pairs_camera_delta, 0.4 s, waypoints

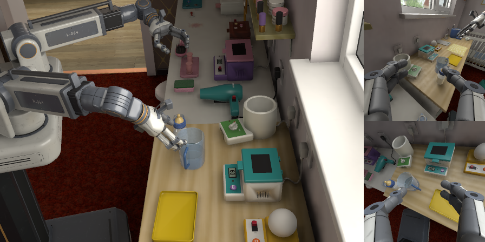R -20 35 1301, 58 34 74, 35 72 -60, 68, tips 0 -45 146, 12 41 147, -12 41 147. L -19 -279 1670, 55 68 -48, -83 38 -41, 71, tips 0 46 146, 12 -42 146, -12 -42 146. Camera 1930, -7 -80 -60

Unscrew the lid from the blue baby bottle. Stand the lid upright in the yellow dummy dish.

R: position x=+28 y=-34 z=+98 rotation rx=+0.3 ry=+1.4 rz=+26.0 grip=-2 thumb thumb_x=+0 thumb_y=+3 thumb_z=+0 index index_x=+0 index_y=+1 index_z=+0 middle middle_x=+0 middle_y=+1 middle_z=+0 | L: position x=-13 y=+120 z=+3 rotation rx=-2.4 ry=+1.3 rz=-1.6 grip=+7 thumb thumb_x=+0 thumb_y=+2 thumb_z=-1 index index_x=+0 index_y=-5 index_z=+0 middle middle_x=+0 middle_y=-5 middle_z=+0
